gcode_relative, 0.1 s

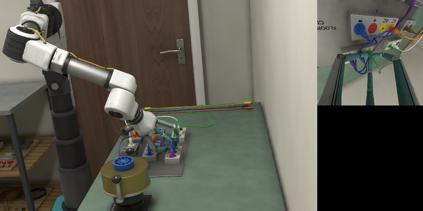R 504 -539 52, 52 47 -72, 36 64 68, 14, tips 0 -15 199, 8 9 199, -12 6 199. Base. Camera 517 -1955 664, -3 95 -31, 99 0 -11

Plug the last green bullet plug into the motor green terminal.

G91 G1 X0.0 Y0.0 Z0.0 A0.0 B0.0 C0.0 S0.0
